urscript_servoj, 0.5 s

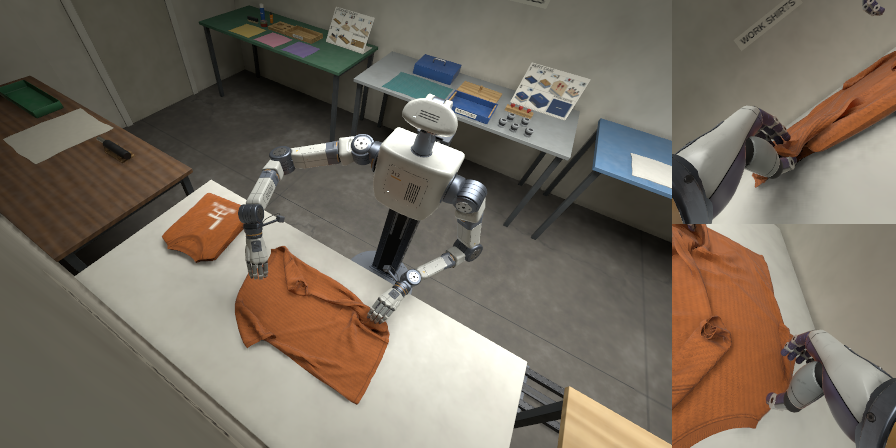R joints 62 59 -62 84 91 -58 -33, 618 -325 153, 7 -6 -100, 65 76 0, 64, tips 15 7 124, 21 86 126, 4 86 125, -13 87 121, -28 89 109. L joints -15 20 -24 112 -62 -17 74, 493 119 31, 73 -16 -67, -65 14 -74, 24, tips 15 -28 125, 21 -67 125, 4 -66 125, -12 -65 122, -27 -69 109. Torso joints 721. Base. Camera 1016 186 1183, -56 -29 -77, -54 84 7
servoj([1.0905, 1.0213, -1.0872, 1.4717, 1.5809, -1.0081, -0.5808]) # right
rq_move(84) # right
set_thumb([0.015, 0.007, 0.124]) # right
set_index([0.021, 0.086, 0.126]) # right
set_middle([0.004, 0.086, 0.125]) # right
set_ring([-0.013, 0.087, 0.121]) # right
set_little([-0.028, 0.089, 0.109]) # right
servoj([-0.2569, 0.3441, -0.4265, 1.9492, -1.0900, -0.3020, 1.2972]) # left
rq_move(192) # left
set_thumb([0.015, -0.028, 0.125]) # left
set_index([0.021, -0.067, 0.125]) # left
set_middle([0.004, -0.066, 0.125]) # left
set_ring([-0.012, -0.065, 0.122]) # left
set_little([-0.027, -0.069, 0.109]) # left
set_torso([0.721])
set_base([0.000, 0.000, 0.0000])

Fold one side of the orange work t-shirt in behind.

set_thumb([0.015, 0.006, 0.124]) # right
set_ring([-0.012, 0.087, 0.122]) # right
set_little([-0.028, 0.090, 0.109]) # right
servoj([-0.2822, 0.3340, -0.4113, 1.9576, -1.1149, -0.2865, 1.3070]) # left
rq_move(244) # left
set_thumb([0.015, -0.038, 0.125]) # left
set_index([0.021, -0.056, 0.126]) # left
set_middle([0.004, -0.057, 0.125]) # left
set_ring([-0.012, -0.054, 0.122]) # left
set_little([-0.027, -0.059, 0.109]) # left
set_base([0.000, 0.000, -0.0003])
